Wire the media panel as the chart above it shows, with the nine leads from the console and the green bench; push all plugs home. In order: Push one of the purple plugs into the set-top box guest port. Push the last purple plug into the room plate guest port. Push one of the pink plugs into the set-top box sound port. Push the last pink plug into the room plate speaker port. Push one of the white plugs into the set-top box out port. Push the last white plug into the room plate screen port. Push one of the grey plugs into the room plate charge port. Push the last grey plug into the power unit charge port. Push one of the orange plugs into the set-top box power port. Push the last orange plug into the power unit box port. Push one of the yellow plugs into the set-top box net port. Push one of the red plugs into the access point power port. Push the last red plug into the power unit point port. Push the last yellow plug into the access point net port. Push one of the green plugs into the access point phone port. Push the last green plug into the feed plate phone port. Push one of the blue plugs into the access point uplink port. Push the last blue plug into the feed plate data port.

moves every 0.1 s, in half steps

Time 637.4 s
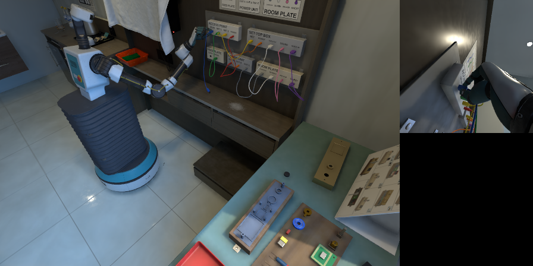C542 R501614611600495495496400507000t517536623i516556626m506545563r490543556l478541551e410685563

hold
hold
hold
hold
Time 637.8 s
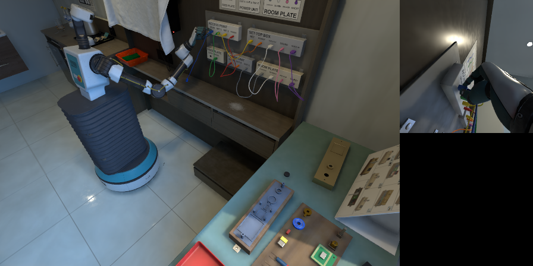C542 R501614611600495495496400507000t517536623i516556626m506545563r490543556l478541551e410685563

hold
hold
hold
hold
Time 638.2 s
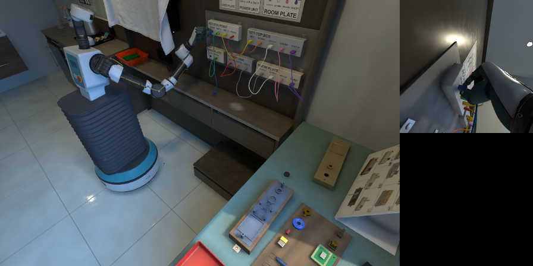C542 R501614611600495495496400507000t517536623i516556626m506545563r490543556l478541551e410685563

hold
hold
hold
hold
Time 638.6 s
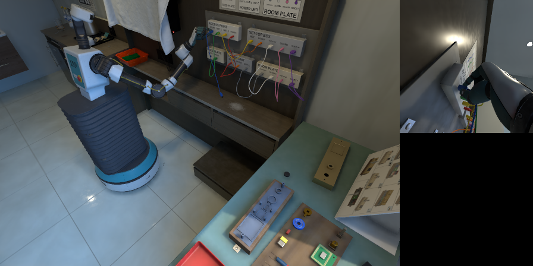C542 R501614611600495495496400507000t517536623i516556626m506545563r490543556l478541551e410685563

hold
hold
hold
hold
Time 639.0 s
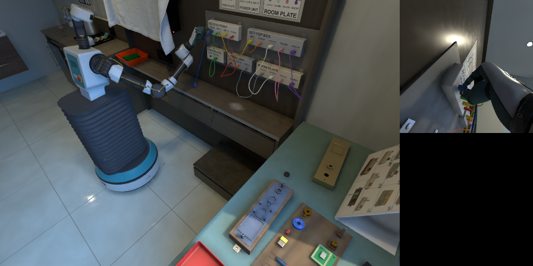C542 R501614611600495495496400507000t517536623i516556626m506545563r490543556l478541551e410685563

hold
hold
Rt507534483i509461477
hold
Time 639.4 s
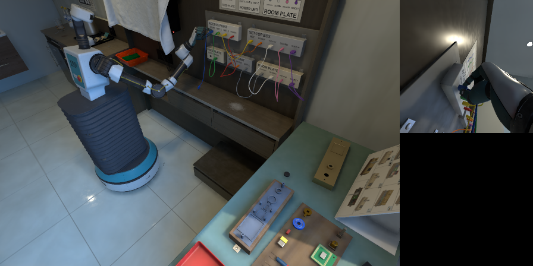C542 R501614611600495495496400507000t517536624i516556626m506545563r490543556l478541551e410685563

hold
R511508511
hold
Rt503535482
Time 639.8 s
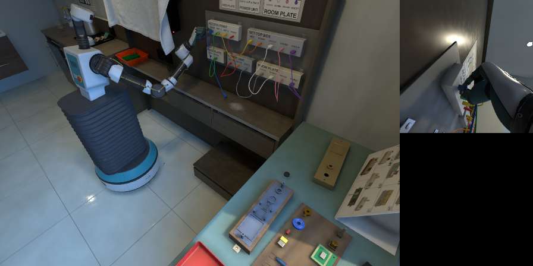C542 R501614611600495495496400507000t517537624i516557626m506545563r490543556l478541551e410685563

hold
hold
hold
hold
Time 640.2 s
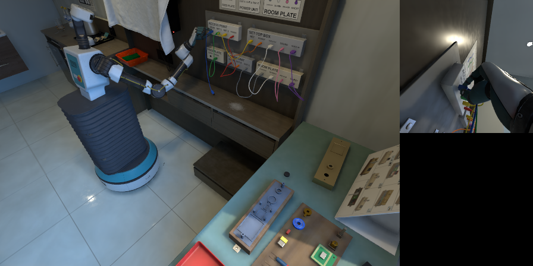C542 R501614611600495495496400507000t516537623i516557626m506545563r490543556l478541551e410685563

hold
hold
hold
hold
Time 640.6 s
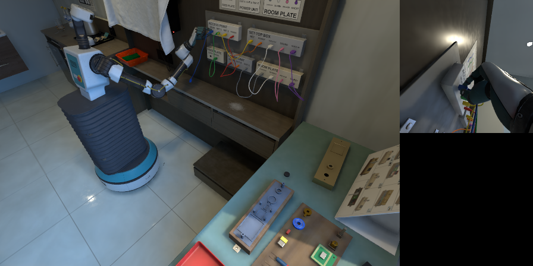C542 R501614611600495495496400507000t516537623i516557626m506545563r490543556l478541551e410685563

hold
hold
hold
hold
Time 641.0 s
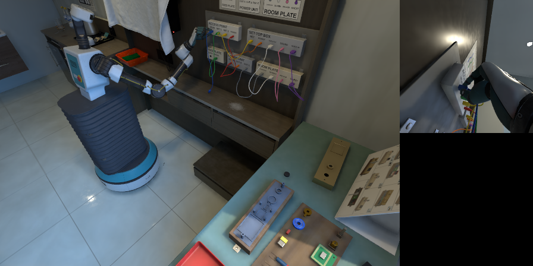C542 R501614611600495495496400507000t516537623i516557626m506545563r490543556l478541551e410685563

hold
hold
hold
hold
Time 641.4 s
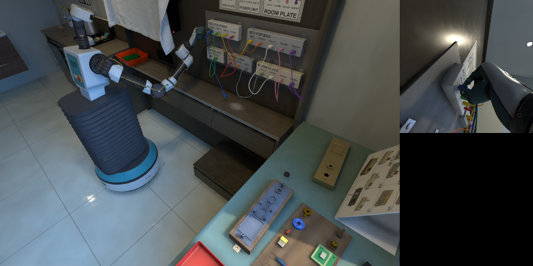C542 R501614611600495495496400507000t516537623i516557626m506545563r490543556l478541551e410685563

Rt506534482
hold
hold
hold
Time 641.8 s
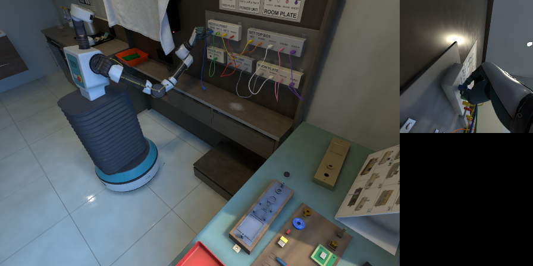C542 R501614611600495495496400507000t516537623i516557626m506545563r490543556l478541551e410685563

hold
hold
hold
hold
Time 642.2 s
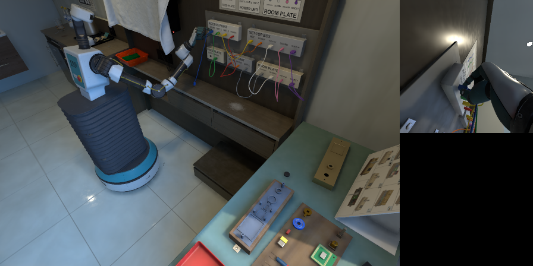C542 R501614611600495495496400507000t516537623i516557626m506545563r490543556l478541551e410685563

hold
hold
hold
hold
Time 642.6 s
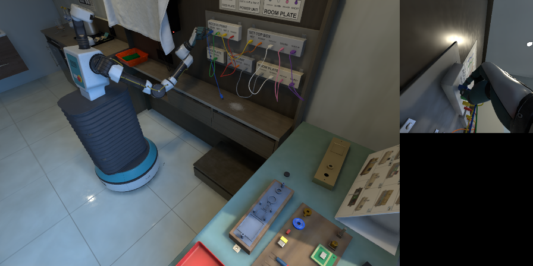C542 R501614611600495495496400507000t516537623i516557626m506545563r490543556l478541551e410685563

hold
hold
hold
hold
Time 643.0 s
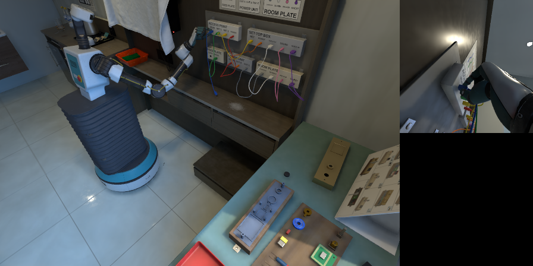C542 R501614611600495495496400507000t516537623i516557626m506545563r490543556l478541551e410685563

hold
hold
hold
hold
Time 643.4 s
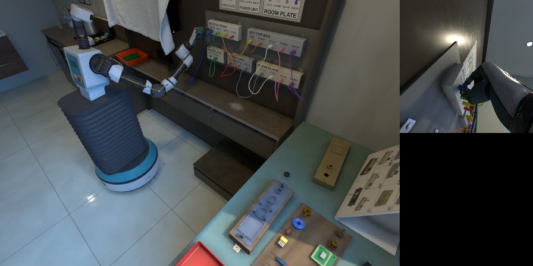C542 R501614611600495495496400507000t516537623i516557626m506545563r490543556l478541551e410685563

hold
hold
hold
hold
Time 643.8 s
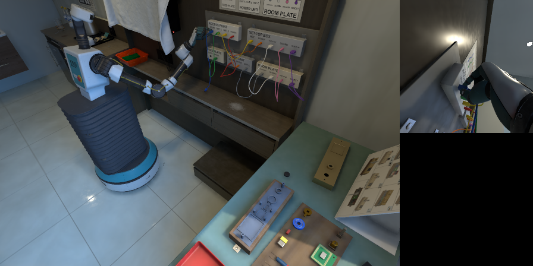C542 R501614611600495495496400507000t516537623i516557626m506545563r490543556l478541551e410685563

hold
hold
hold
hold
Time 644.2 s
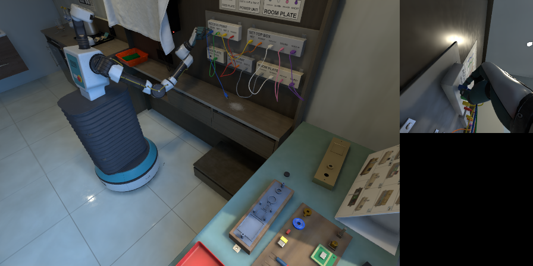C542 R501614611600495495496400507000t516537623i516557626m506545563r490543556l478541551e410685563

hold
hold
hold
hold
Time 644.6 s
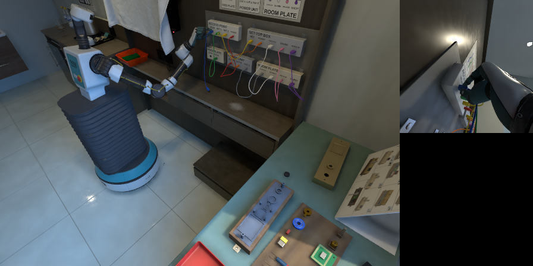C542 R501614611600495495496400507000t516537623i516557626m506545563r490543556l478541551e410685563

Rt507534482
hold
hold
hold
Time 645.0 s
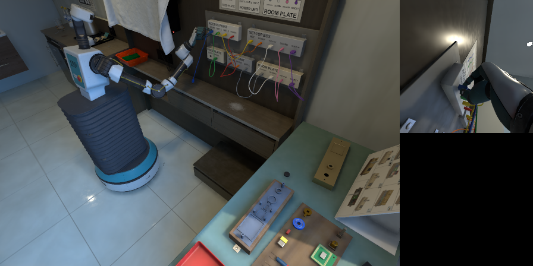C542 R501614611600495495496400507000t517537623i516557626m506545563r490543556l478541551e410685563

hold
hold
hold
hold
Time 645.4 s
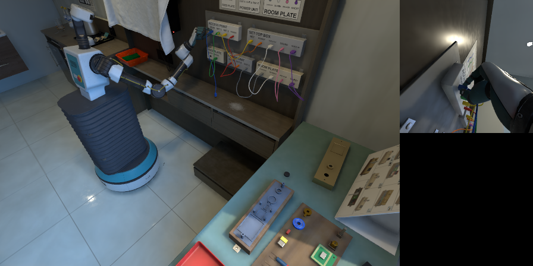C542 R501614611600495495496400507000t517537623i516557626m506545563r490543556l478541551e410685563

hold
hold
hold
hold
